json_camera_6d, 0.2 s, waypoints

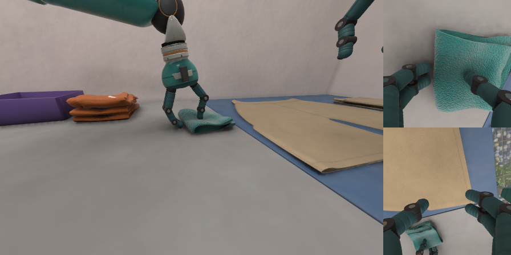R 293 -133 209, -1 92 39, -1 39 -92, 53, tips 0 -36 145, 12 34 147, -12 34 146. L -7 -27 362, 19 87 45, 91 -32 25, 48, tips 0 33 145, 12 -32 146, -12 -32 147. Base. Head 3 23. Camera 140, 0 -92 -39
{"right": {"position": [0.293, -0.133, 0.209], "rotation": [1.000, 0.009, -0.006, -0.009, 0.387, -0.922], "gripper": 0.053, "thumb": [0.000, -0.036, 0.145], "index": [0.012, 0.034, 0.147], "middle": [-0.012, 0.034, 0.146]}, "left": {"position": [-0.007, -0.027, 0.362], "rotation": [-0.366, -0.362, 0.858, 0.912, -0.323, 0.253], "gripper": 0.048, "thumb": [0.000, 0.033, 0.145], "index": [0.012, -0.032, 0.146], "middle": [-0.012, -0.032, 0.147]}, "base": [0.000, 0.000, 0.000], "head": [0.051, 0.399]}

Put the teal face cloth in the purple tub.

{"right": {"position": [0.292, -0.133, 0.209], "rotation": [1.000, 0.006, -0.002, -0.005, 0.387, -0.922], "gripper": 0.053, "thumb": [0.000, -0.036, 0.145], "index": [0.012, 0.035, 0.147], "middle": [-0.012, 0.035, 0.146]}, "left": {"position": [-0.005, -0.027, 0.362], "rotation": [-0.359, -0.363, 0.860, 0.915, -0.319, 0.247], "gripper": 0.038, "thumb": [0.000, 0.028, 0.145], "index": [0.012, -0.027, 0.146], "middle": [-0.012, -0.027, 0.147]}, "base": [0.000, 0.000, 0.000], "head": [0.053, 0.398]}
